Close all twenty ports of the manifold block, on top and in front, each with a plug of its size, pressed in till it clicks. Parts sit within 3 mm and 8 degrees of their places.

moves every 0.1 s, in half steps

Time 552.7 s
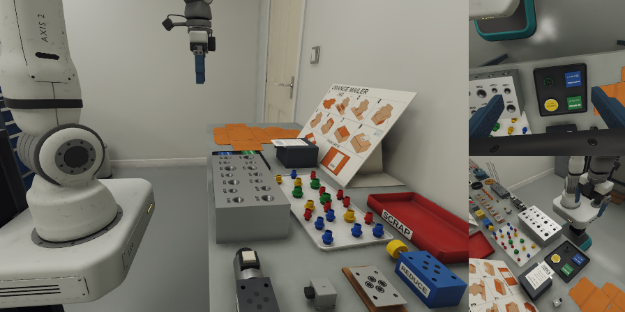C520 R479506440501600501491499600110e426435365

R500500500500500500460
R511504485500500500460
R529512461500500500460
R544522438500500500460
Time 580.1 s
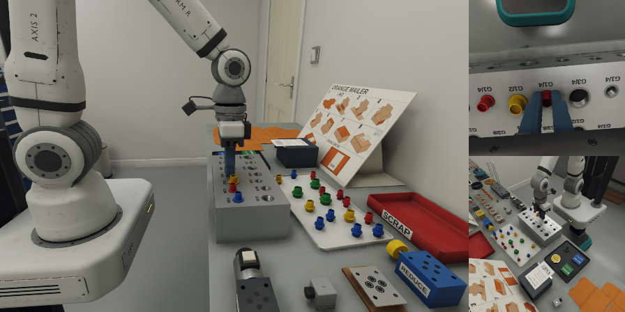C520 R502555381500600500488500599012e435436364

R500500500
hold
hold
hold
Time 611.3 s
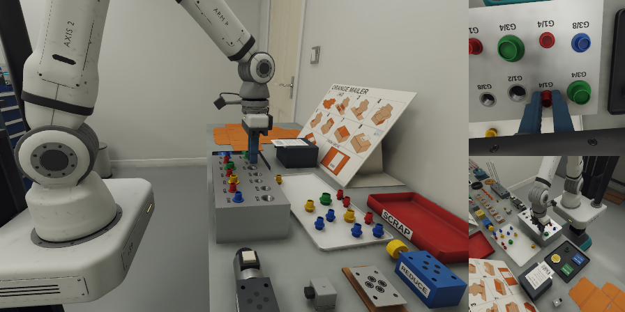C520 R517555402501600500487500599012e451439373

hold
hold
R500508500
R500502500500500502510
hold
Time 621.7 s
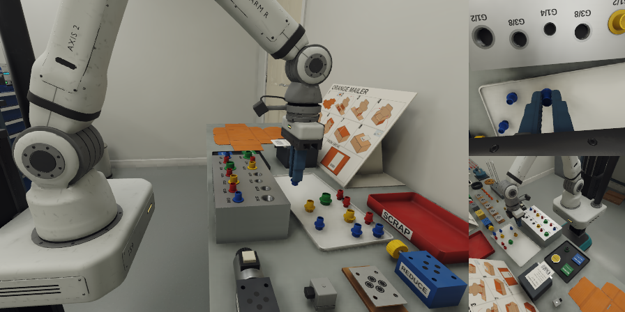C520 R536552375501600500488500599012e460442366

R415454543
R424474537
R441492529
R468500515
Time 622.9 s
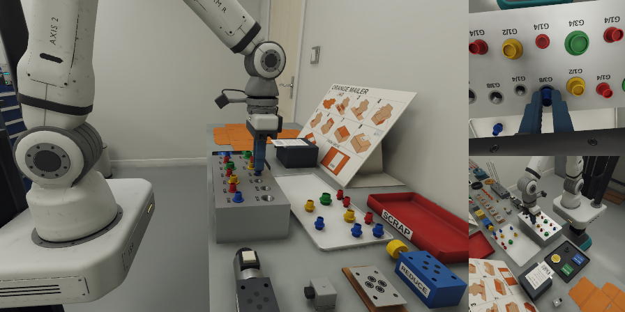C520 R519552383500600500488500599012e447438366

R500526500
R500532500
R500528500
hold
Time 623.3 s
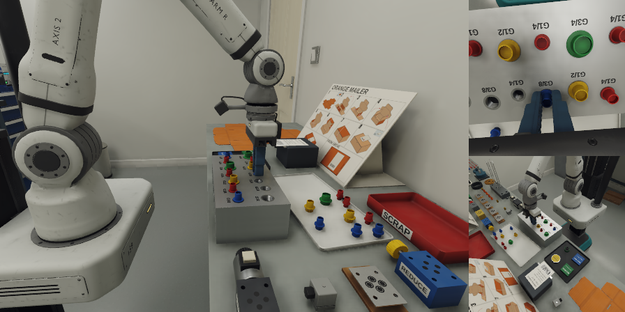C520 R519555383501600500488500599012e449438367

hold
R500508500
R500502500500498500510
hold
hold
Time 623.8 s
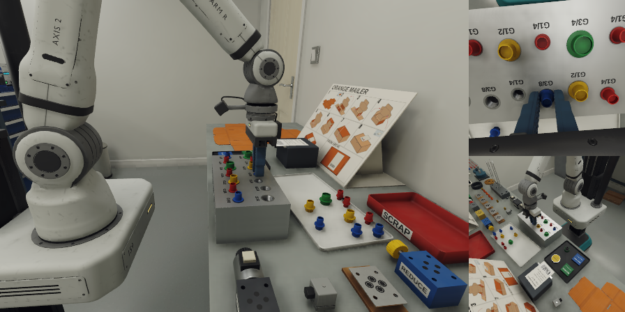C520 R519555383501600500487500599022e449438367

hold
R500494500
R498474500
R506460501500500500505
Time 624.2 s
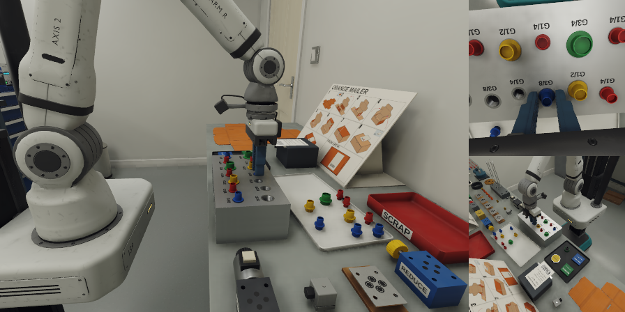C520 R519553383501600500487500599022e448438367

R546476503
R591504505
R612524507
R610526507
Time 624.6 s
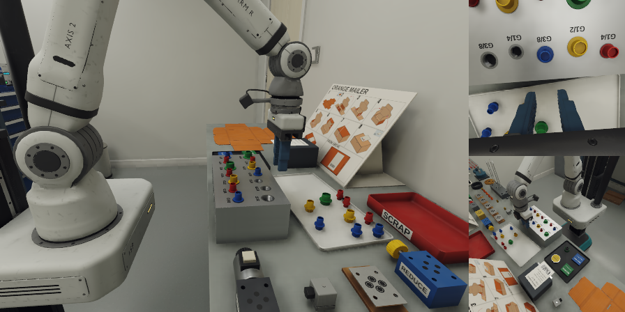C520 R535552384500600500487500599027e460442369

R608526508
R610528507
R610532507
R604534507
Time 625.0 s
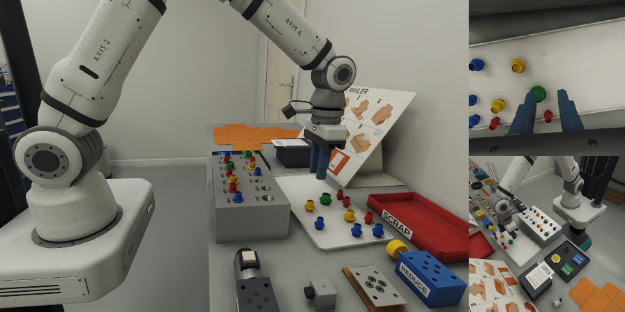C520 R558558386500600500487500599027e480453372

R585536507
R560534506
R531520502
R510506500
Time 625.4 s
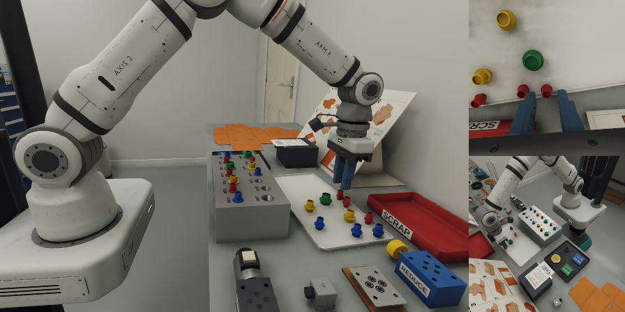C520 R572564388500600500487500599027e492463373

hold
hold
R500516500
R498532500
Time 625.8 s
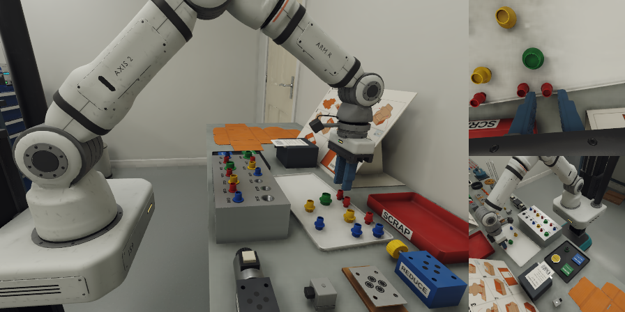C520 R572565388501600500487500599027e492464373

R498532500
R500518500
R500508500
hold
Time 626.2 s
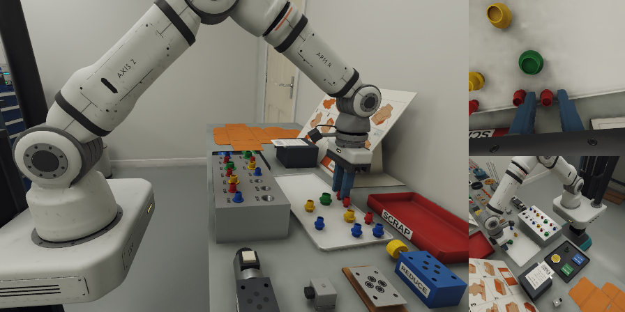C520 R572570388501600500487500599027e494465373

hold
R500498500500502500474
hold
hold
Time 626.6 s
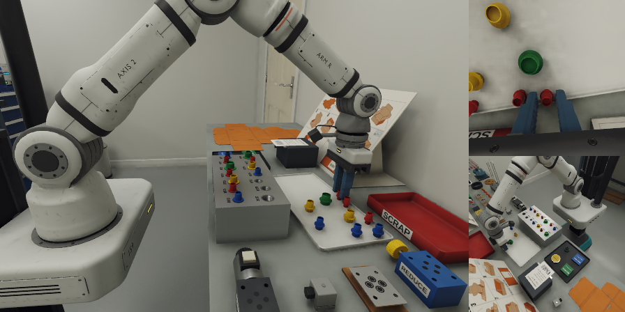C520 R573570388501600500488500599022e494465374

hold
hold
hold
R496496499
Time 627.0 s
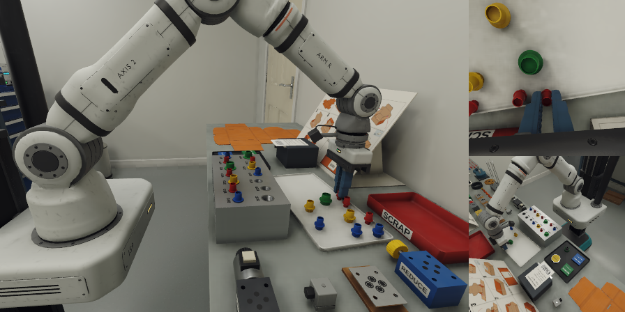C520 R572570388500600500488500599012e494465374

R481474496
R463450491
R438438487
R418442480
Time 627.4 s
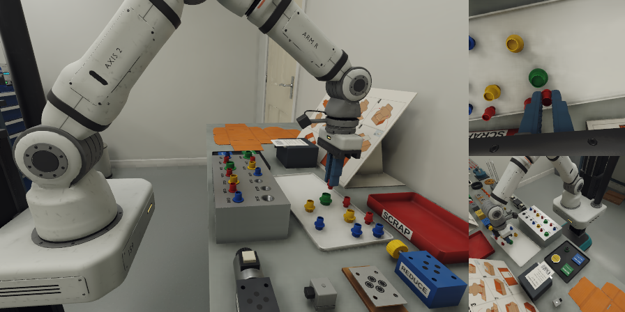C520 R562560385501600500488500599012e485457372

R407446477
R403452478
R401458478
R399462476
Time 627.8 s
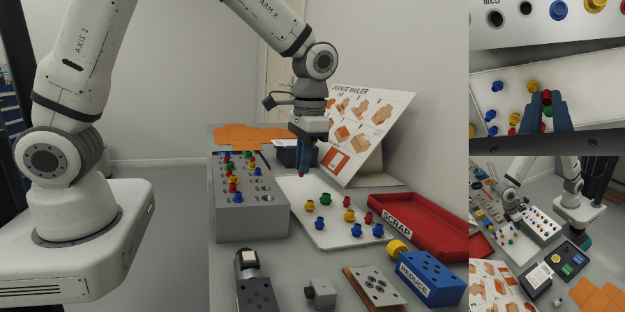C520 R541551380501600500488500599012e466445368

R397466475
R399472476
R414484479
R433494483
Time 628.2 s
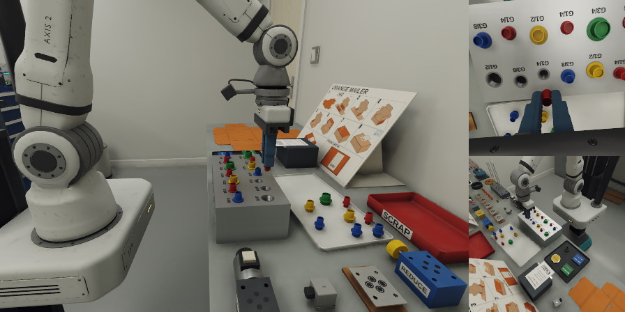C520 R521546375501600500488500599012e446437364

R463498491
hold
hold
hold
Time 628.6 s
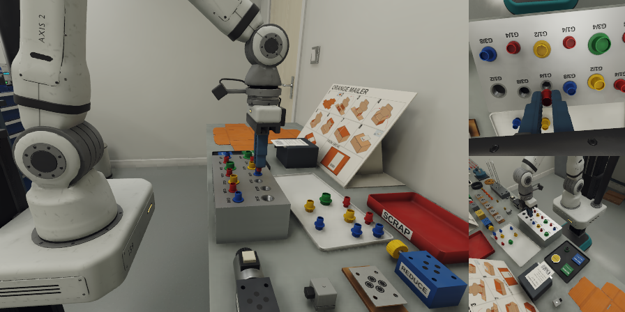C520 R518546374500600500488500599012e442437364

R500518500
R502536500
R502536500
R500526498
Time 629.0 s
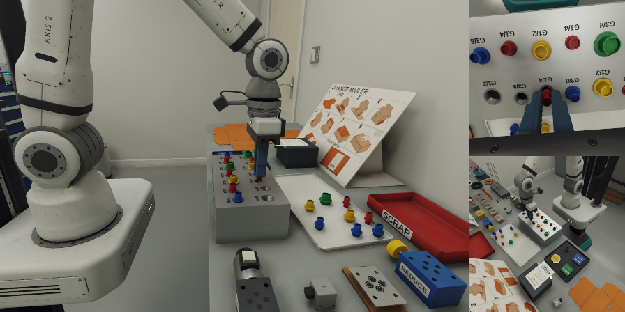C520 R519552374500600500488500599012e446437364

R498526498500498500500
R500532500
R500528500
hold
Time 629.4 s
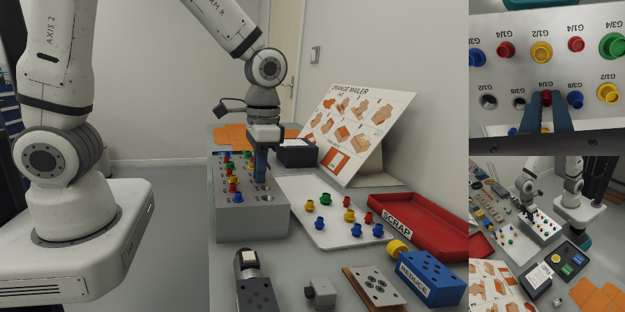C520 R519555374501600500487500599012e448438364

hold
R500508500
R500502500500502500510
hold
R500500500
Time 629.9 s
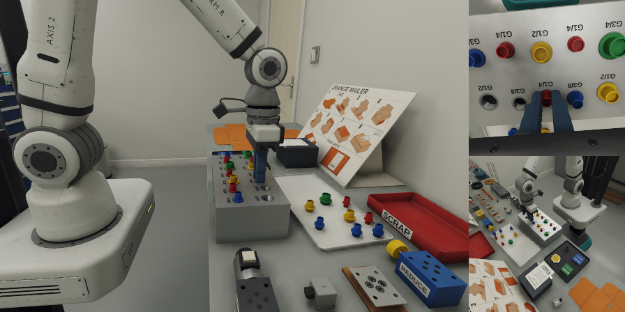C520 R519555374501600500488500599015e448438364

hold
R500496500
R498476500
R505458497500500500505
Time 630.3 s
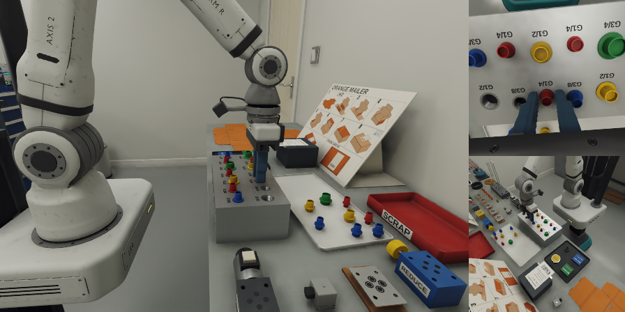C520 R519553374500600500488500599022e447438364

R539458480
R573476460
R590506452
R586530451
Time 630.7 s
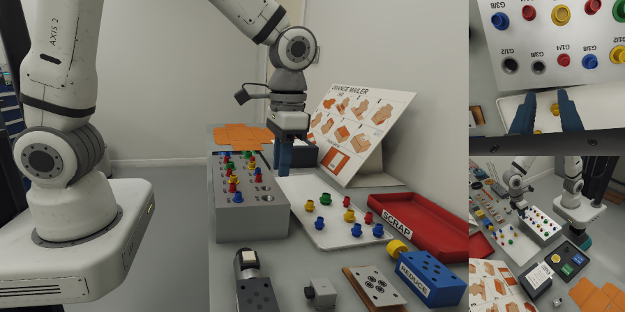C520 R532548367500600500488500599027e454440363

R580552454
R573564458
R555564470
R535554480
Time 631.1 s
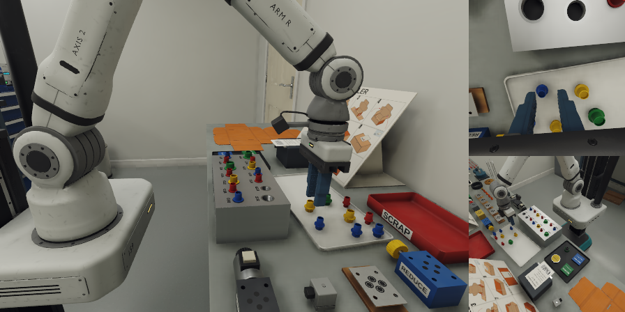C520 R547560359500600500488500599027e472448360

R518530490
R505510497
hold
hold
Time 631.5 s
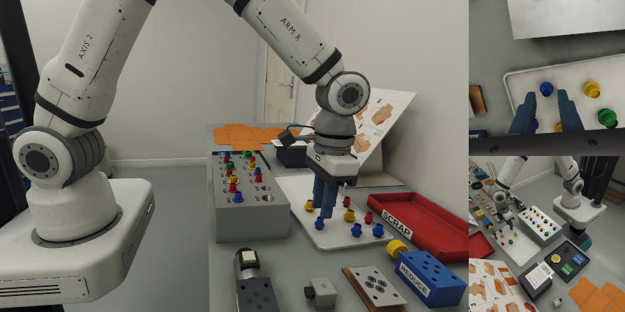C520 R549564358500600500488500599027e476450359

R500516500
R500532500
R500532500
R500520500
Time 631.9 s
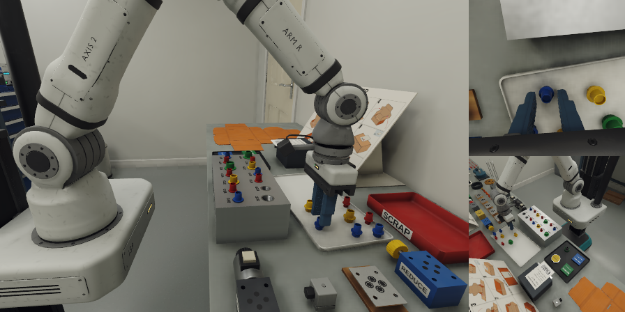C520 R550569358500600500488500599027e479452359

hold
R500502500
R500500500500500500473
hold
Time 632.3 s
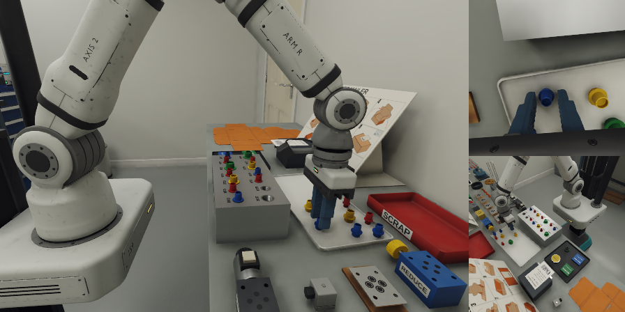C520 R549570358500600500488500599025e479452359

hold
hold
hold
hold
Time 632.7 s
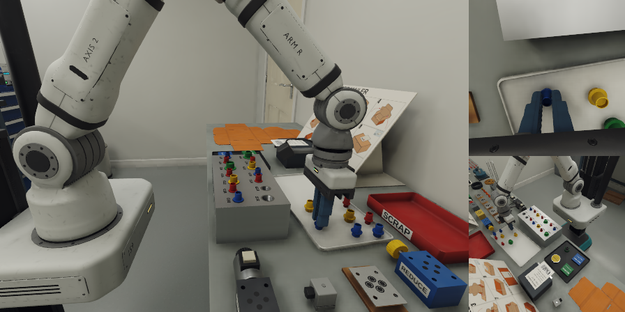C520 R549570358500600500488500599012e479452359

R498496500
R490476502
R479454507
R465438509
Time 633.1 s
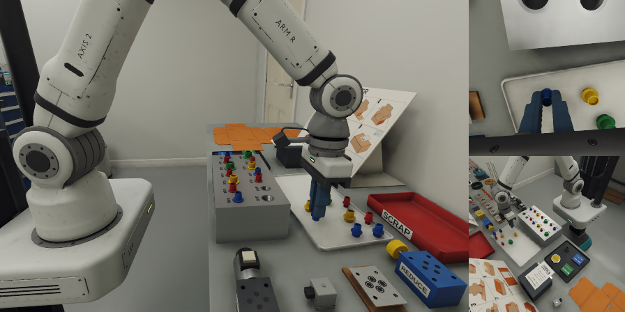C520 R546564358501600500488500599012e475449360

R454432514
R446432515
R443436518
R437444520
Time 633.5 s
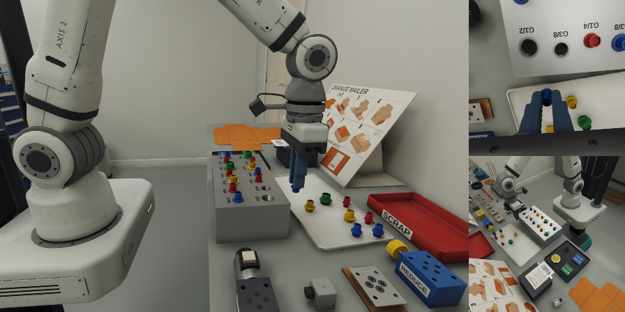C520 R534550362501600500488500599012e459441361

R431456521
R436478518
R450498515
R473504508
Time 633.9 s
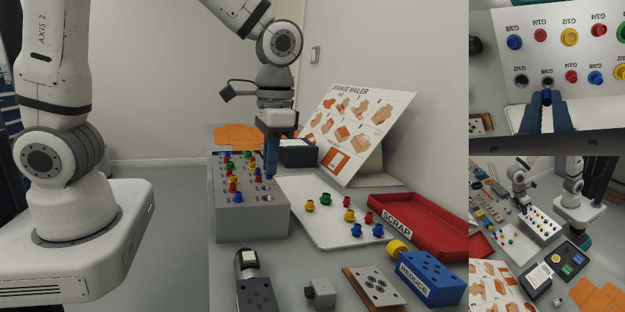C520 R523546365501600500488500599012e445437362

hold
R500500500
hold
R500502500
R500516500
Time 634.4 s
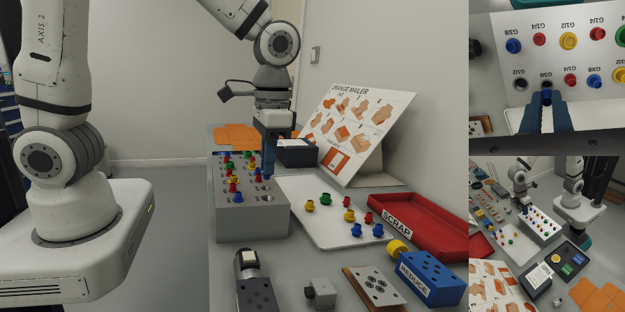C520 R522546365500600500488500599012e444437362

R500532500
R500534500
R500528500
R500526500
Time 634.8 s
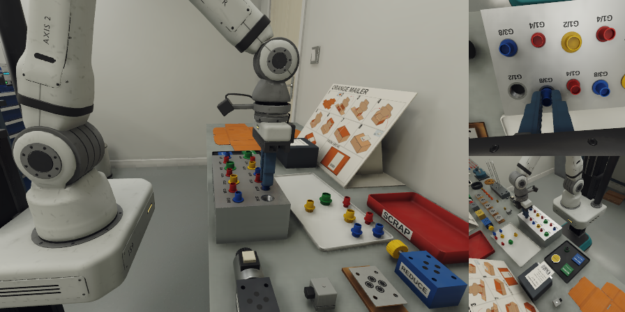C520 R522553365500600500488500599012e448438362

R500532500
R500528500
hold
hold
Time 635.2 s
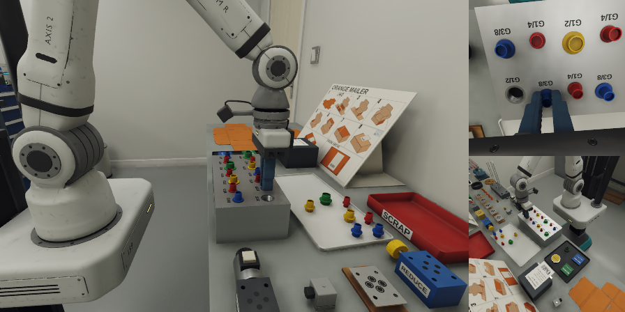C520 R522555365501600500488500599012e450438362

R500508500
R498502500500500502510
R498500500
hold
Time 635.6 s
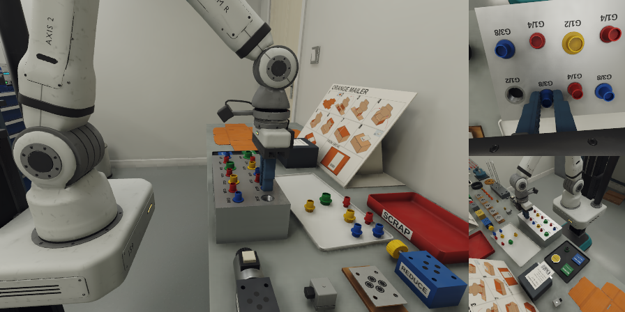C520 R521555365500600500488500599020e450439362

hold
R500496500
R500478500
R506460501500500500508
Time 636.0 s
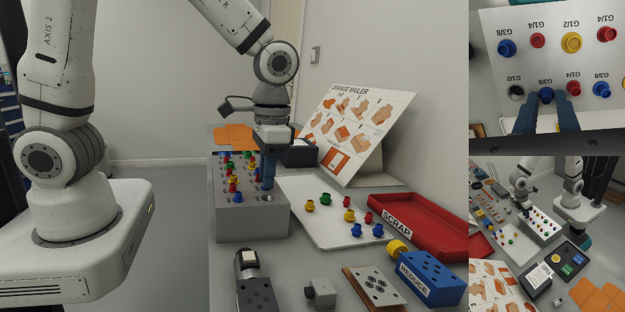C520 R521552365500600500488500599026e449438362

R535476509
R566504521
R581526526
R577532525
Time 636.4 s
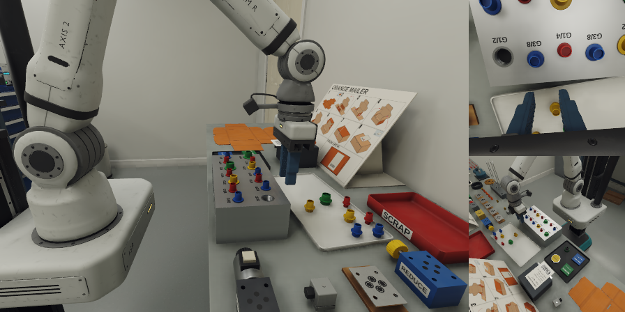C520 R533552369499600500488500599030e458441363

R572540522
R568546520
R552546516
R533540509
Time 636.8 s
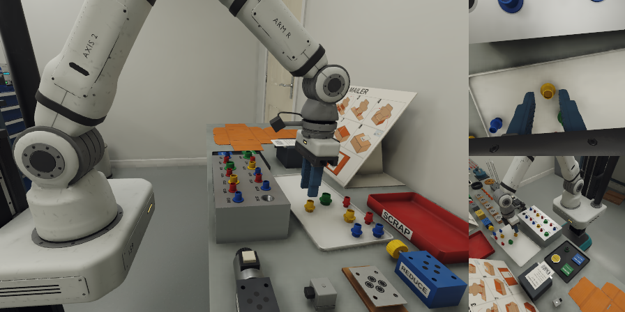C520 R548563374499600500488500599030e473449366

R515522505
hold
hold
hold
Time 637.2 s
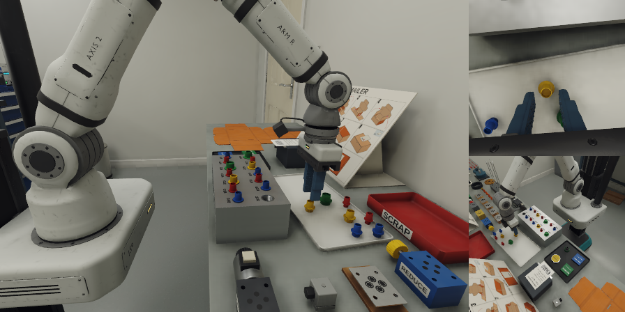C520 R549564374500600500488500599030e476450366

R500518498
R500534498
R500532498
R498520500
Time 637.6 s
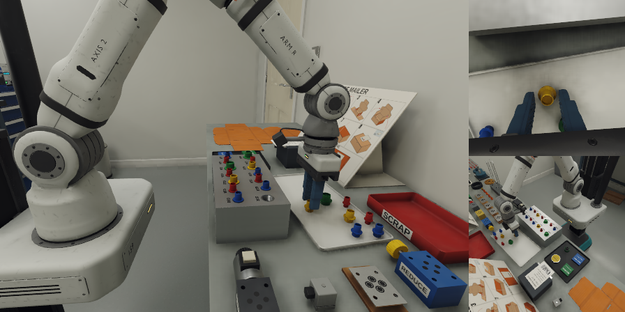C520 R549570374500600500488500599030e479452367

R498508500
hold
hold
R500498500500500500470
hold
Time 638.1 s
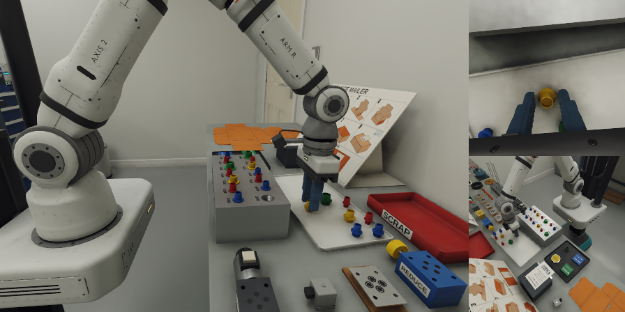C520 R549571374500600500488500599029e479452367

hold
R500500500
hold
hold
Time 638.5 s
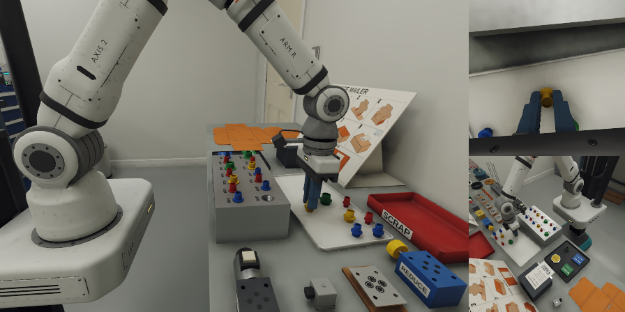C520 R549571374500600500488500599015e479452367

R495486495
R483462489
R470440482
R457432472
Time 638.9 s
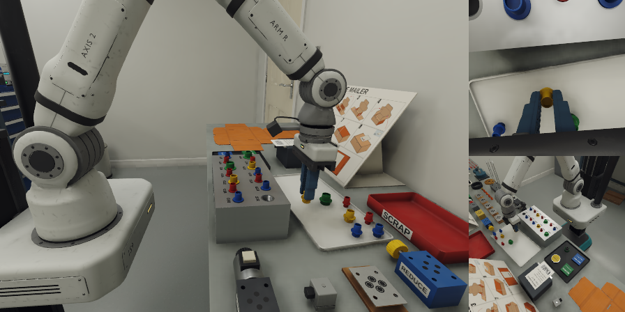C520 R546563372500600500488500599014e473448365

R448430466
R441434461
R436442458
R433452455
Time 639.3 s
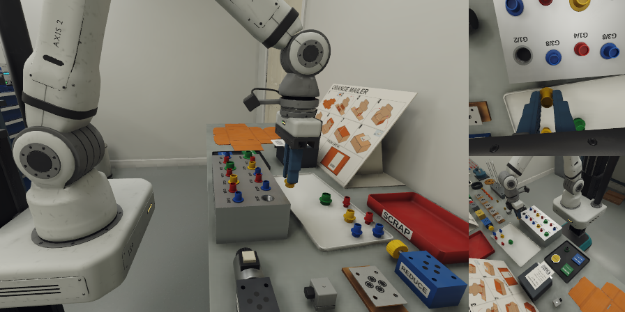C520 R532548362500600500488500599014e456440362

R436468456
R443490463
R462502475
hold
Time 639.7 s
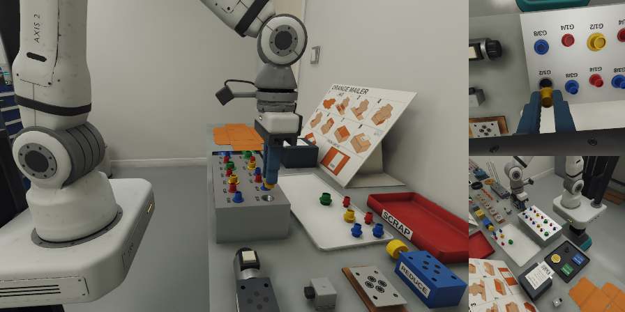C520 R521546355500600500488500599014e445437360

R498500498
hold
hold
R500518500
R500536498
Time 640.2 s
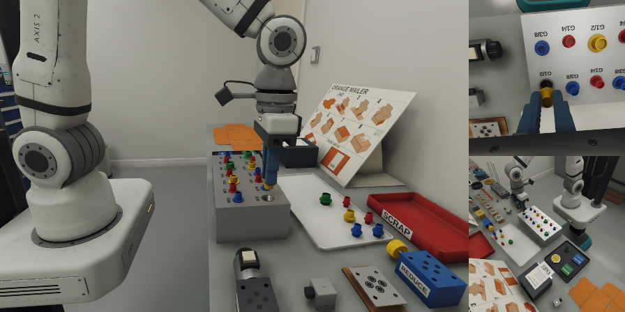C520 R521547355500600500488500599014e445437360

R500536498
R498526500
R498526500
R500532500
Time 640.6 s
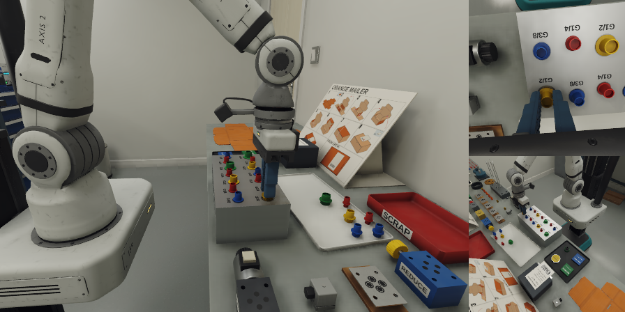C520 R521553355500600500488500599014e449438359

R500528500
hold
hold
R500508500
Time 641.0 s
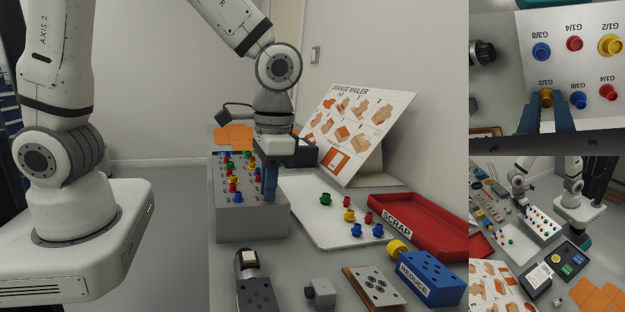C520 R521555355500600500488500599014e450438359

R500502500500498500510
R500500500
R500500500500500500500
hold
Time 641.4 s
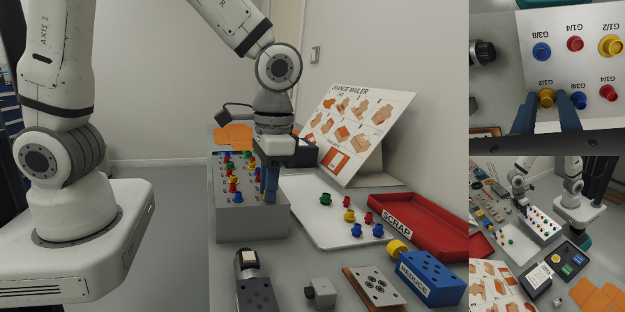C520 R521555355500600500487500599024e450438359

R500496500
R500476500
R500456500
R500448500
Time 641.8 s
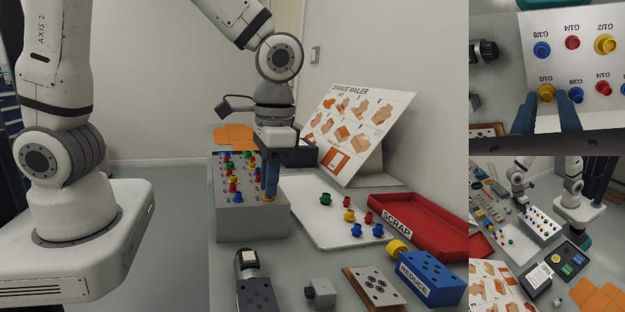C520 R521550355500600500488500599024e446438359

R500454500
R500474500
hold
hold
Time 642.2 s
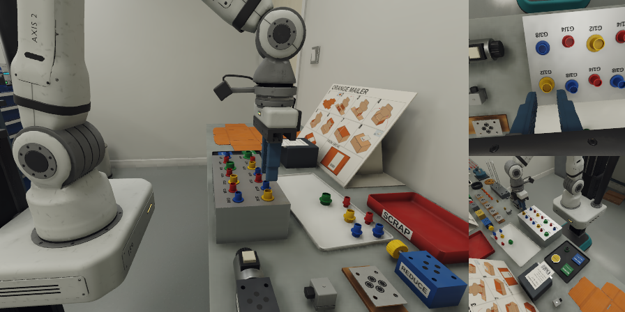C520 R521544355500600500488500599024e443437360

hold
hold
B500500503
B500500508
B499500516
